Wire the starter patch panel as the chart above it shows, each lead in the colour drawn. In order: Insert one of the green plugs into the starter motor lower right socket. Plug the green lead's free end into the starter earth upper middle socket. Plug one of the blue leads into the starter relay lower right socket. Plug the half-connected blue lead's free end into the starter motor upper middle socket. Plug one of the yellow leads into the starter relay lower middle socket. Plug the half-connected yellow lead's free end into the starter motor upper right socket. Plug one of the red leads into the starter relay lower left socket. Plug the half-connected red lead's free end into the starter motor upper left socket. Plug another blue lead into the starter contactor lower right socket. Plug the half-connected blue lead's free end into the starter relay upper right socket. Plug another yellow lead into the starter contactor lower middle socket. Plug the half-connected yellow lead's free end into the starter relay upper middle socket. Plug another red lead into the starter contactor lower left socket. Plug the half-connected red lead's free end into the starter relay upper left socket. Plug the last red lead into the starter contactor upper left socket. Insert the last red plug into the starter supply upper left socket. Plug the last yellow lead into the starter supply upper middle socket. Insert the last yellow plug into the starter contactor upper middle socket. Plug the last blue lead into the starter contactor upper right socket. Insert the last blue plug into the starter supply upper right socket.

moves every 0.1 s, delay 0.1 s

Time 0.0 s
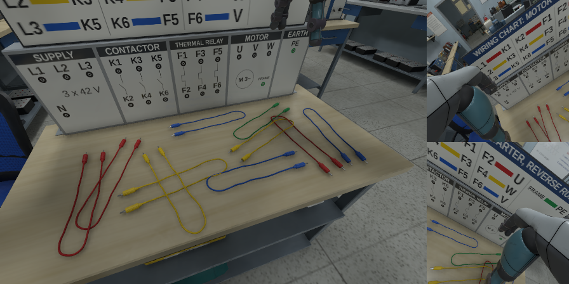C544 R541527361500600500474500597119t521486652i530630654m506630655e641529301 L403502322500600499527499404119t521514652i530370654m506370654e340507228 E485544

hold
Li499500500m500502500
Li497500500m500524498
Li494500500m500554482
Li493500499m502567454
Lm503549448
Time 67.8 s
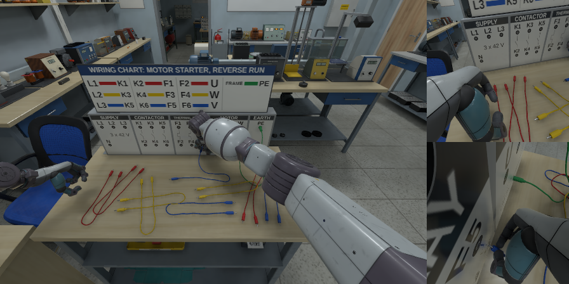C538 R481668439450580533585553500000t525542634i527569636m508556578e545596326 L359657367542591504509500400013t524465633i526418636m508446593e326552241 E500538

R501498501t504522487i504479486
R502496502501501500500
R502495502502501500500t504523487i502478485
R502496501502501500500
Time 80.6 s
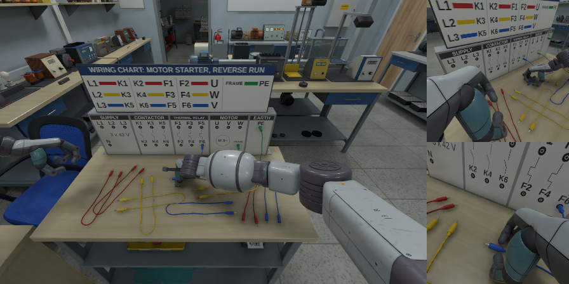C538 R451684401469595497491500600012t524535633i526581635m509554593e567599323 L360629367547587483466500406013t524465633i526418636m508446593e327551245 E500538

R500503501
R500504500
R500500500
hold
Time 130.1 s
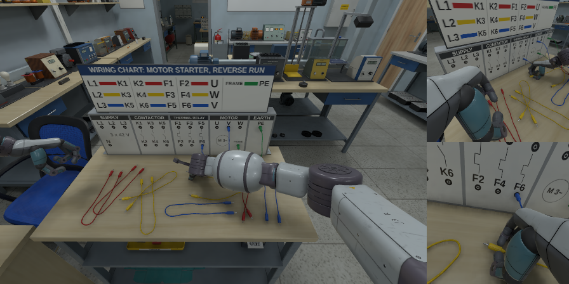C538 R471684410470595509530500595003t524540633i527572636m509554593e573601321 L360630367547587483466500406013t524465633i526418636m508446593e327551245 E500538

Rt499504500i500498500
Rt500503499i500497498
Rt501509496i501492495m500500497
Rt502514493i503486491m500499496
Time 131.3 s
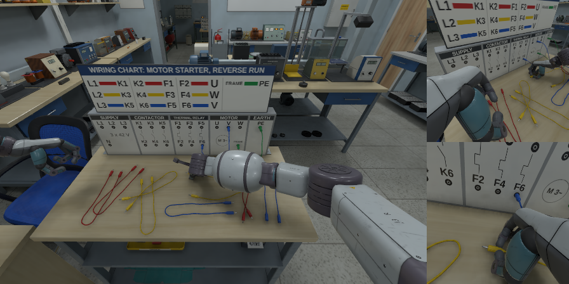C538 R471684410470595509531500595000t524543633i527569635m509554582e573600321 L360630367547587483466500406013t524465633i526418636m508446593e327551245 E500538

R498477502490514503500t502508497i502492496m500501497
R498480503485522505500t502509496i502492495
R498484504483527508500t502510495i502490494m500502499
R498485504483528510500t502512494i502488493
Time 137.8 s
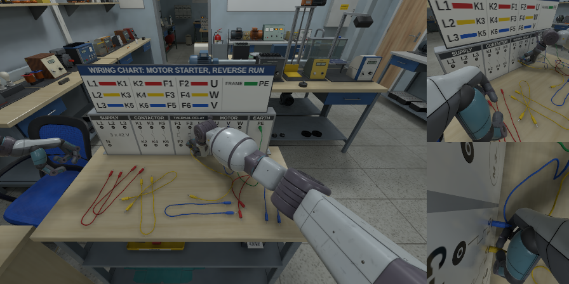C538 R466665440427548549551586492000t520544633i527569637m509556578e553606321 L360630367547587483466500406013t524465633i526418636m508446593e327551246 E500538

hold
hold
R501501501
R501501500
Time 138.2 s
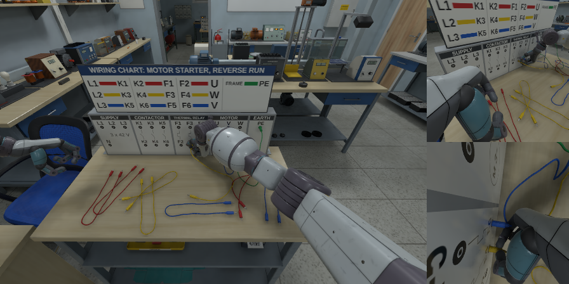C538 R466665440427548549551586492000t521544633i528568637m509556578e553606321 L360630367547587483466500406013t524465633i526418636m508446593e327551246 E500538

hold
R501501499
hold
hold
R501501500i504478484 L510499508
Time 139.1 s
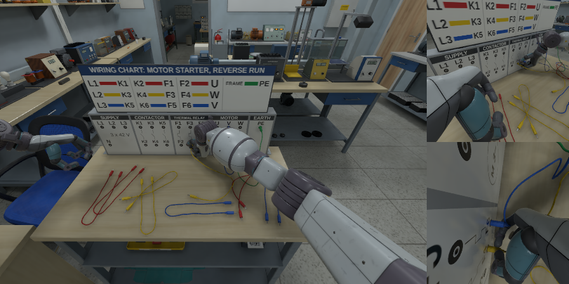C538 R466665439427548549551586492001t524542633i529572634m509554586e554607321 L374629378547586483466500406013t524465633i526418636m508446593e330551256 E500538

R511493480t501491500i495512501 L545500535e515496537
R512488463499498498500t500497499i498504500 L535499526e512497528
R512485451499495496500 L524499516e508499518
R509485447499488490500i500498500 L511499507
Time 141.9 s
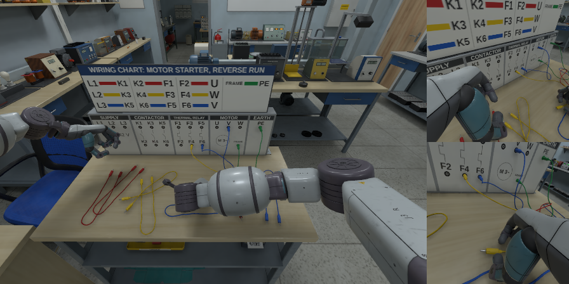C538 R476682373477595519563500577012t524535633i526581635m509554592e578597321 L390629390547587483466500406013t524465633i526418636m508446593e336550269 E500538

R499509501
hold
hold
R500500500
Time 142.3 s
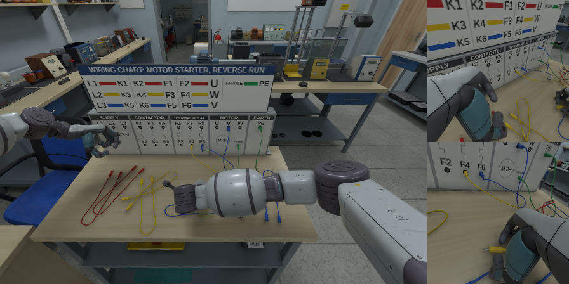C538 R476684373477595519563500577012t524535633i526581635m509554592e577598321 L390629390547587483466500406013t524465633i526418636m508446593e336550269 E500538

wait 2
R500501500
R500503500
R500504500
R500500500
Ri500498500
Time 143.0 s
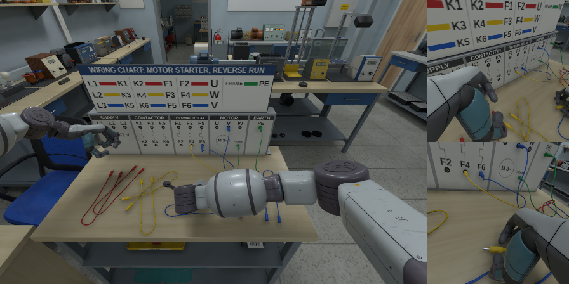C538 R476684374477595519563500577012t524535633i526581635m509554592e577598321 L390629390547587483466500406013t524465633i526418636m508446593e335550269 E500538

Rt500503499i501496499m500500497
Rt500505498i501494498m500499496
Rt500505498
Rt500504499i500496499m500500496
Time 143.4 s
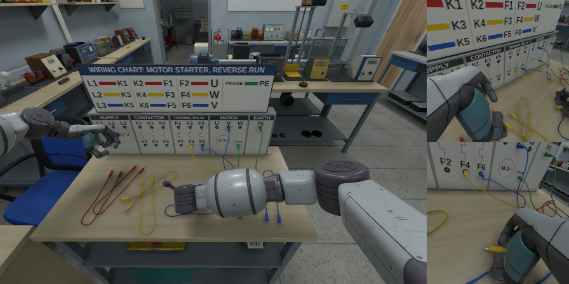C538 R476684373477595519563500577006t524538632i527577634m509553589e577598321 L390629390547587483466500406013t524465633i526418636m508446593e335550269 E500538

Rt500496502i499505502m500501504
Ri499506502
R500501500
hold
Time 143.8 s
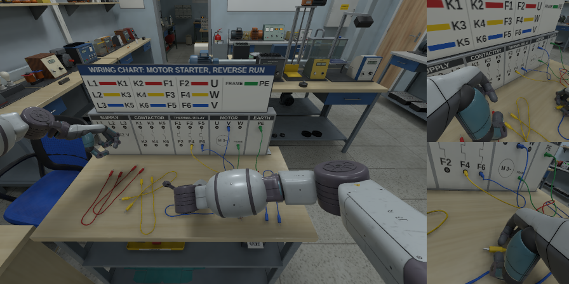C538 R476684373477595519563500577009t524537633i526579635m509554591e577598321 L390629390547587483466500406013t524465633i526418636m508446593e336550269 E500538

hold
Rt499501500i500498500
Rt499504500i500495500
hold
Ri501495500
Ri501495500
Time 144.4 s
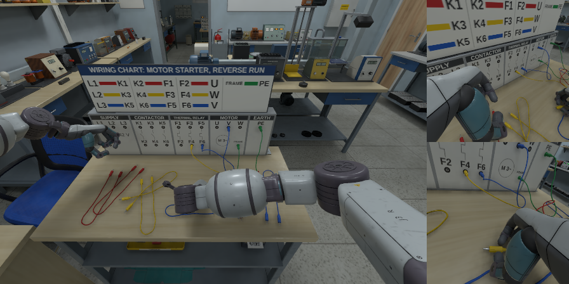C538 R476684373477595519563500577006t524539633i526577635m509554593e577598321 L390629390547587483466500406013t524465633i526418636m508446593e336550269 E500538

Rt500502500
Rt500502500i500495500
Rt500503500i500495500
Rt500502499i500497498
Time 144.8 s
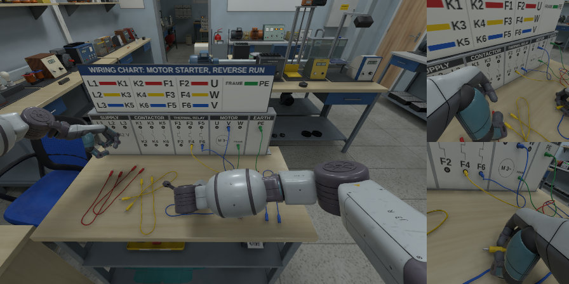C538 R476684373477595519563500577001t524541633i527572635m509554593e577598321 L390629390547587483466500406013t524465633i526418636m508446593e336550269 E500538

Rt501510496i502491495m500500497
Rt502516493i503486492m500499496
Rt502517492i503485492
Rm500500496
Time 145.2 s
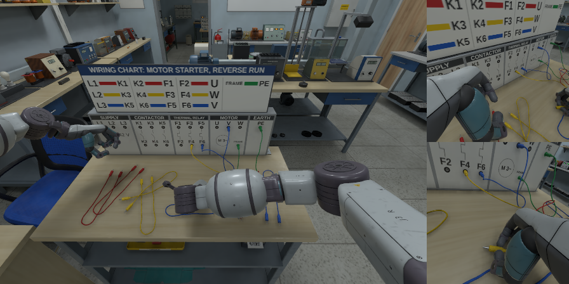C538 R476684373477595519563500577000t525543632i528570634m509554590e577598321 L390629390547587483466500406013t524465633i526418636m508446593e335550269 E500538

Rt501514493m500500496
Rt501510495i501490495m500500496
Rt500507497i500493497m500500496
Rm500500496
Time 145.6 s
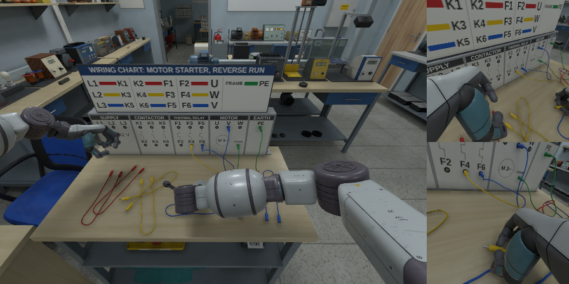C538 R476684373477595519563500577000t525543633i528570635m509553585e577598321 L390629390547587483466500406013t524465633i526418636m508446593e335550269 E500538

R500498500t501509496i502492496m500500496
R501488501t501511495i502490495m500500497
R505475503500501500500t501509496i502491495m500501497
R518462507499505501500t501507497i501493497
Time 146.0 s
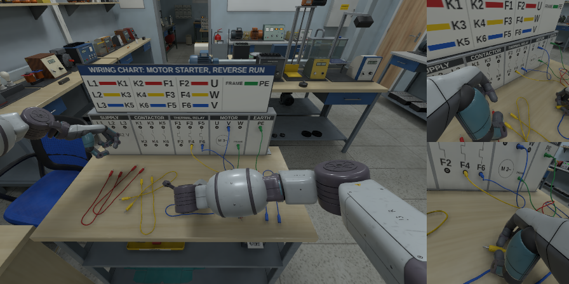C538 R476681373477595519563500577000t525543633i528570635m509554580e579595322 L390629390547587483466500406013t524465633i526418636m508446593e336550269 E500538

R532457511497510502500t500507497m500502499
R542459515496515503500i501492496m500502499
R546464518495518504500t501510496i502491495
R548467518495520505500t501511495i502489494
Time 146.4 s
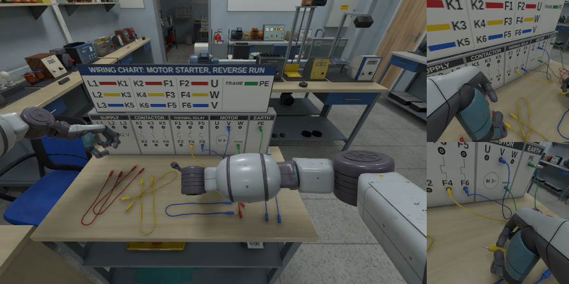C538 R490664378476595520575505566000t524543633i527569635m509556579e591587321 L390629390547587483466500406013t524465633i526418636m508446593e335550269 E500538

R549467519495521506500t501513494i502488493
R549467519495521506500t502514493i502486492
R549468519496521506500t502516492i503485491
R548468520497520506500
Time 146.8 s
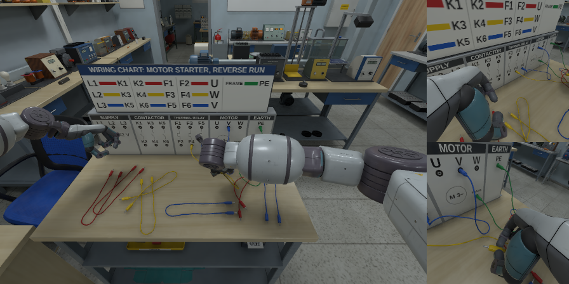C538 R510650386473594521590517540000t525543633i530569635m509556578e604582317 L390629390547587483466500406013t524465633i526418636m508446593e336550269 E500538

R546470524497520506500t501517491i501484490
R539474534498521506500
R531480544499521506500t501515492i503485491
R519488554499519506500t502517492i503483490
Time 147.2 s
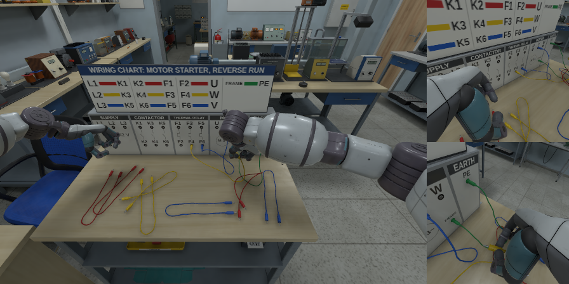C538 R528638398471592526596527511000t525544633i529569635m509556578e608578316 L390629390547587483466500406013t524465633i526418636m508446593e335550269 E500538

R509494559500516505500i502483490
R502499558500511503500
R499501552501507502500
R499500540
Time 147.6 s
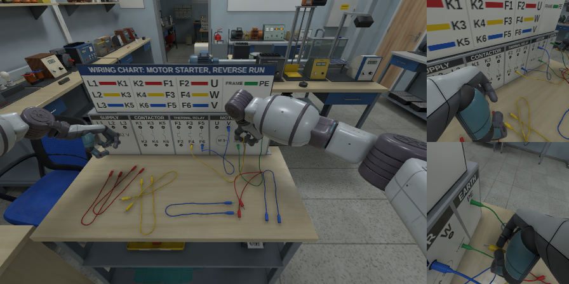C538 R532636422470590530594534491000t525544633i527569636m509556578e594576323 L390629390547587483466500406013t524465633i526418636m508446593e336550269 E500538

R500500526
R500500513
hold
Rt501513494i503487492
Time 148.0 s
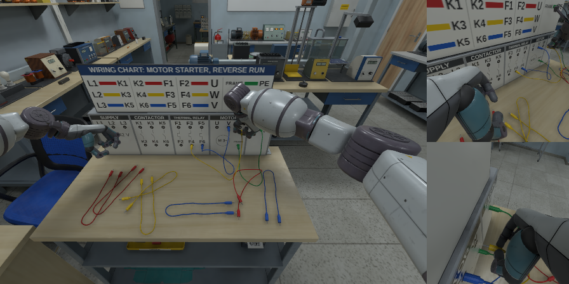C538 R532636431470590532593534490000t525544633i527569636m509556578e589575326 L390629390547587483466500406013t524465633i526418636m508446593e336550269 E500538

Rt501508496i502490494m500500499
Rt501507497i502491495
hold
Rm500500501
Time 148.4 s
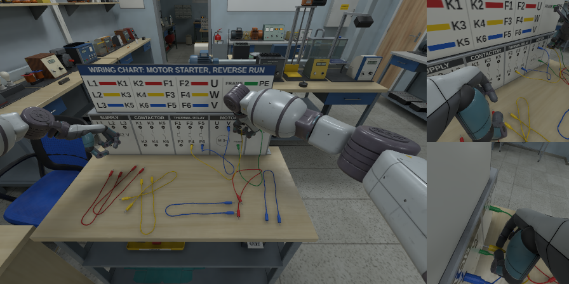C538 R532636432471590532593534490000t525543633i528569636m509556577e589575326 L390629390547587483466500406013t524465633i526418636m508446593e336550269 E500538

R500500501t501509496
R500500503i502490494
R499500505500501500500
R498500506i501490494
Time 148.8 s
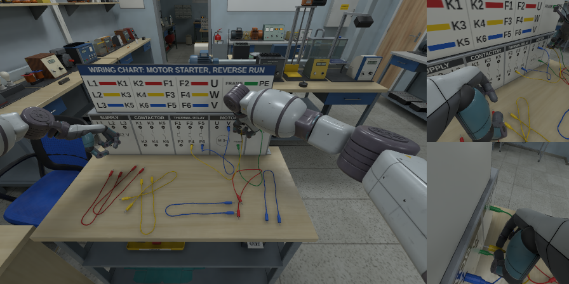C538 R532636432471590532593534490000t525543633i529569636m509556578e588575326 L390629390547587483466500406013t524465633i526418636m508446593e335550269 E500538

R498500506
R499500505
R501500505500501499500
R501500505
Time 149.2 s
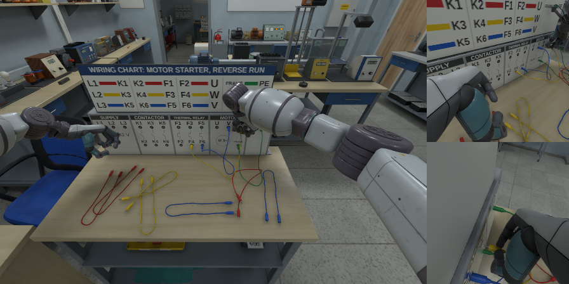C538 R531636435471590533593534489000t525543633i527569635m509556578e585575327 L390629390547587483466500406013t524465633i526418636m508446593e336550269 E500538

R500500505
R500500505
R500500504
Rt501510495i502489494
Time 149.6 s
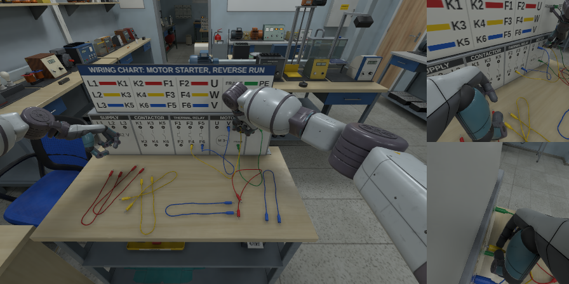C538 R531636437472590533593534488000t524543633i527569636m509556578e584574328 L390629390547587483466500406013t524465633i526418636m508446593e336550269 E500538

Rt501512494i503487492
Rt501514493i503486491
Rt502517491i503483489
Rt502519490i502482488
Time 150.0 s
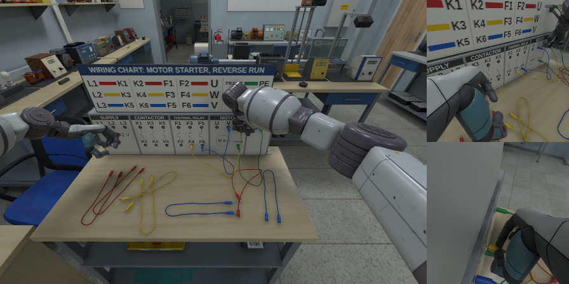C538 R531636437472590533593534488000t525544633i530569635m509556578e583574328 L390629390547587483466500406013t524465633i526418636m508446593e335550269 E500538

Rt503520489i502481487
Rt502517491i502483489
Rt502515493i503485491
Rt501511495i502488493m500500499
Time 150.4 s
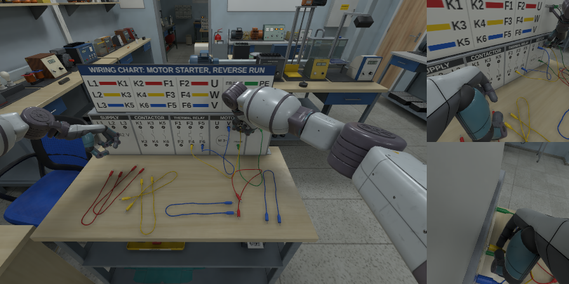C538 R531636437472590533594533488000t524544633i528569636m509556578e583574328 L390629390547587483466500406013t524465633i526418636m508446593e336550269 E500538

Rt501509496i501490494
hold
hold
Rm500500501
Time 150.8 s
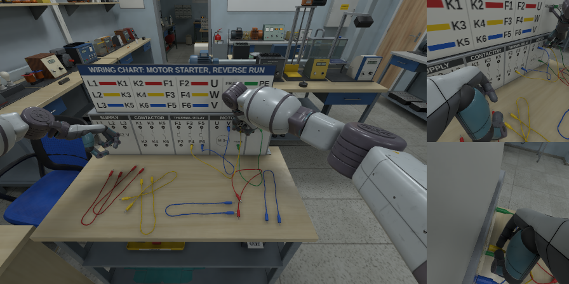C538 R531636437472590533594534488000t524544633i527569636m509556578e583574328 L390629390547587483466500406013t524465633i526418636m508446593e336550269 E500538

R500500501
R501499501502501500500i502489494
R502497502503501500500t501511495i502488493
R502497504503501500500t502513494i503486492
R501498505503501500500t503516492i504484490
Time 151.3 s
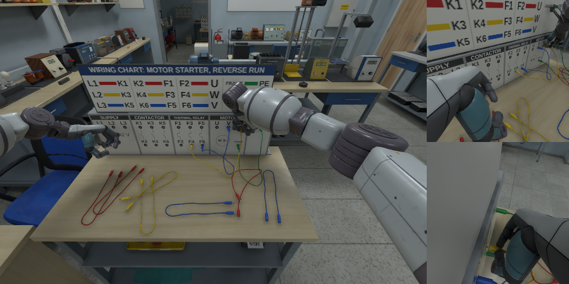C538 R532635438472589535593534488000t523544633i527569636m509556579e584574327 L390629390547587483466500406013t524465633i526418636m508446593e336550269 E500538

R501499506503501500500t504518491i504482488
R501499507503501500500t504520490i504480487
R501499508t505522488i505479485
R501499508502501500500
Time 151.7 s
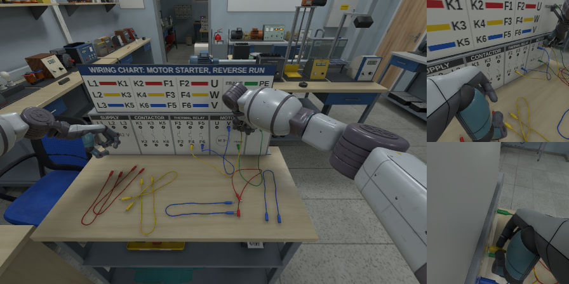C538 R532635439473588539593534489000t523544633i527569636m509556579e584574328 L390629390547587483466500406013t524465633i526418636m508446593e336550269 E500538

R501499508
R502498509
R502498511
R502498512
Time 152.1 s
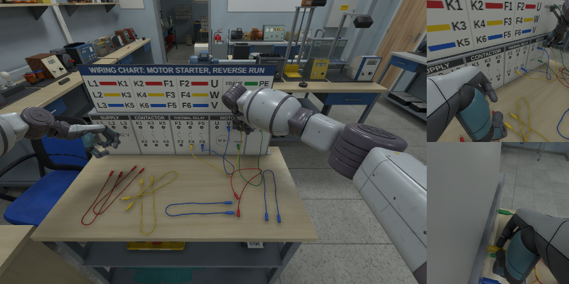C538 R532635441473587540593534489000t520545633i527569636m509556579e583574328 L390629390547587484466501406013t524465633i526418636m508446593e336550270 E500538

R500502501500500500500
hold
hold
hold
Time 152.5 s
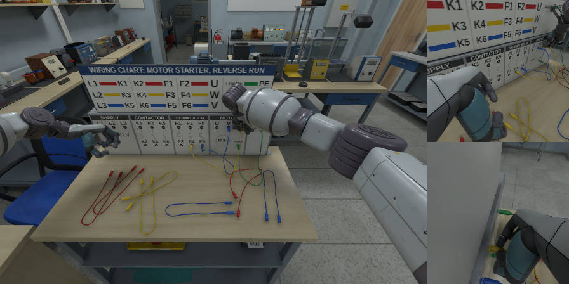C538 R531635440473587540593534489000t520545633i527569636m509556579e584574328 L390629390547587483466500406013t524465633i526418636m508446593e336550269 E500538

hold
hold
R501501501
R501501500
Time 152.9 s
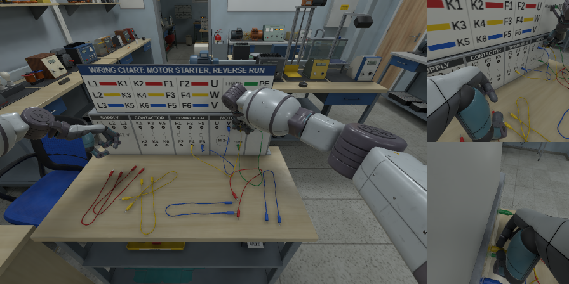C538 R532635440473587540593534489000t520545633i527569636m509556579e584574328 L390629390547587483466500406013t524465633i526418636m508446593e336550269 E500538

R501501499
hold
hold
Rt503511495i502489494 L512502499
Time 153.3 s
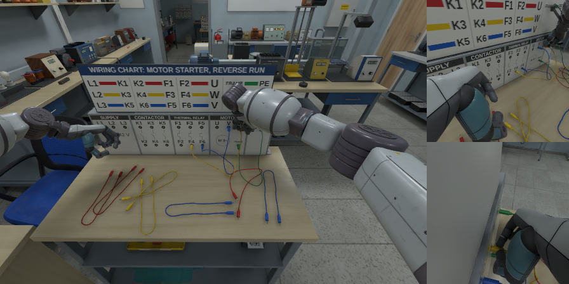C538 R532635440473587540593534489000t521545633i527569636m509556579e584574327 L390629390547587483466500406013t524465633i526418636m508446593e336550269 E500538

Rt499500500i500499500 L526506498500501500500
Rt500499500i500501500 L543512498500503501500
R501499497t500499500 L554515498501505501500e510499519
R503493489i500502500 L562517497501508502500
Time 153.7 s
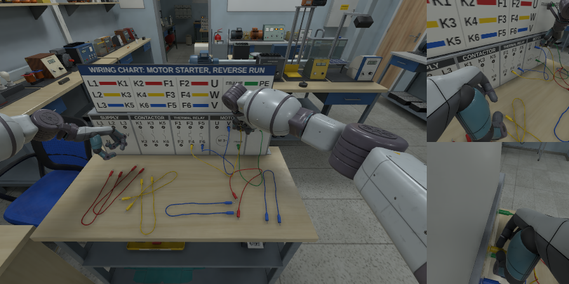C538 R532635440473587540593534489000t520543633i527570637m509556579e584574328 L402633389546587482464500407013t524465633i526418636m508446593e338550274 E500538

R509487479t500499500 L563516497501510502500
R521484465500496499500t500495500i499505500m500500501 L564516496502513503500e520504531
R532486455500491499500t502492500i499509499m500499506 L563517496502514503500e524504534
R538491454500483497500t503492501i499510499m500498509 L564516496502514503500e526505535
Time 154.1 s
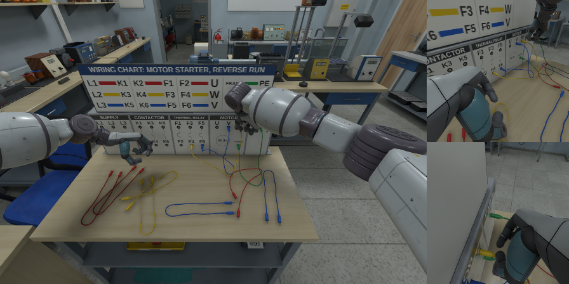C538 R538630429473588540594533492004t521540633i527573636m509556579e602573320 L429641387539589477449500414013t524465633i526418636m508446593e347552286 E500538

R539496459500474495500t502496500i499506499m500498509 L564517496502514503500e529507535
R537501463501469494500t502499500m500499508 L564519496502514503500e532508536
R535499467502468494500 L563517498503514502500e534508535
R534500467503467494500m500500503 L563518497503514502500e537510534
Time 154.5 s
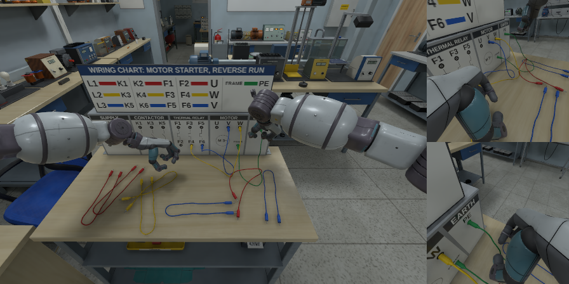C538 R552628412467589530593525527012t524535633i526581635m509554590e627570304 L455648386530591472432500426013t524465633i526418636m508446593e360555302 E500538

R534500466504467495500m499500502 L562518496503514502500e539511533
R534499466505467496500 L563516496503514502500e542512532
R534501466505467497500 L563518495503514502500e545514531
R534500467506467497500 L563518496503514502500e547514529
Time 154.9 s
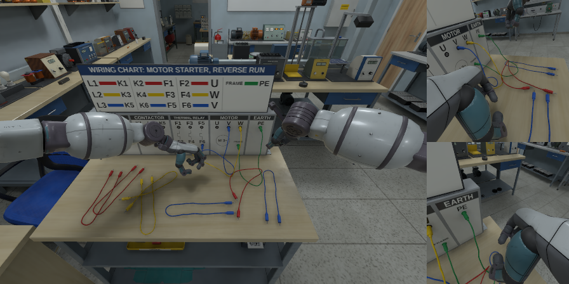C538 R566629397463591519571515568012t524535633i526581635m508554593e648565281 L481656384521593470418500442013t524465633i526418636m508446593e377560315 E500538

R534500467506467498500 L562518496503514502500e549515526
R534502467506468499500 L560521495503512501500e550517523
R534499468507469500500 L557523496503510501500
R535500467506474501500 L547530495502507501500
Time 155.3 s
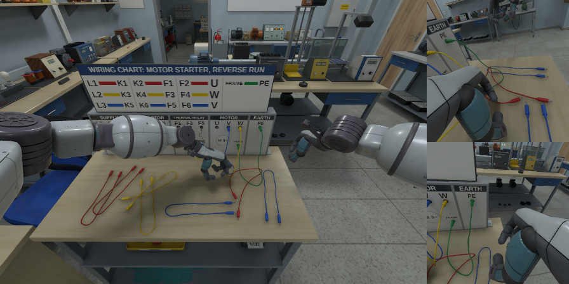C538 R580629383460591509533506594012t524535633i526581635m508554593e660560258 L506664382513595470409500459013t524465633i526418636m508446593e399567325 E500538

R536500466504480501500 L535537493502504500500
R530500470502488501500 L519535495e520522502
R521500478 L506527497501500500500
R511500488500499501500 L499514499
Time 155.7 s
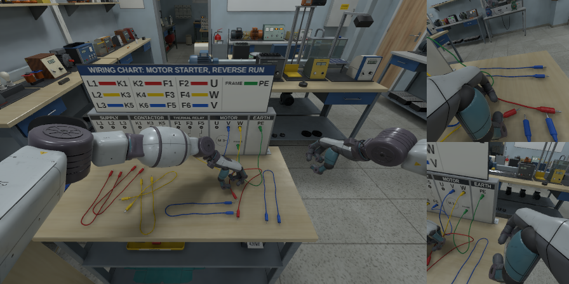C538 R592629370458591503509500600012t524535633i526581635m508554593e665556241 L519678380511595471407500464013t524465633i526418636m508446593e409576327 E500538

L499506499
hold
hold
hold
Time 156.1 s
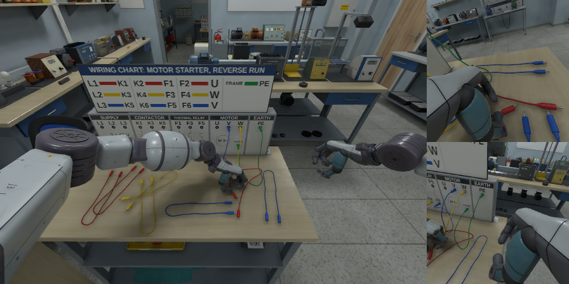C538 R595629368458591503509500600012t524535633i526581635m508554593e666556240 L519680380511595472407500464013t524465633i526418636m508446593e409578327 E500538

hold
hold
L500500499
R500500500
hold
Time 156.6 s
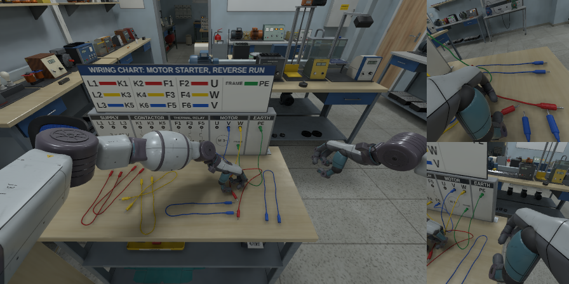C538 R595629368458591503509500600012t524535633i526581635m508554593e666556240 L519680380511595472407500464013t524465633i526418636m508446593e409577327 E500538

hold
L500502496500499500500
L500505492500498500500
L500509491500498500500
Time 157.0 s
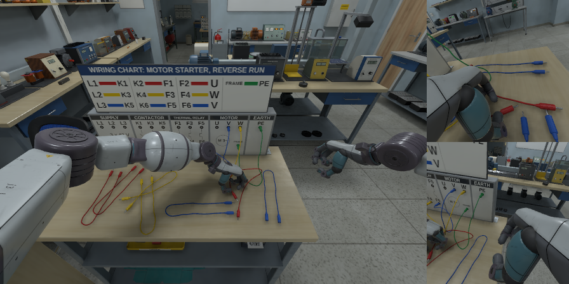C538 R595629368458591503509500600012t524535633i526581635m508554593e666556240 L519681378511595472407500463013t524465633i526418636m508446593e408577327 E500538

L500511494500498500500
L500511497500498499500
L500508499
L500504500500500500500
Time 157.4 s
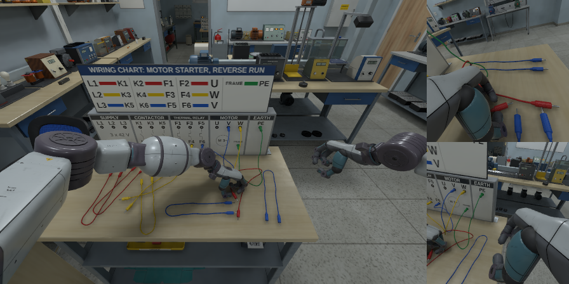C538 R595629368458591503509501600012t524535633i526581635m508554593e666556240 L520685376513595472408501460013t524465633i526419635m508446593e408580326 E500538

hold
L500502500
Lt499499501
Li500502500
Lt500496500i501505500
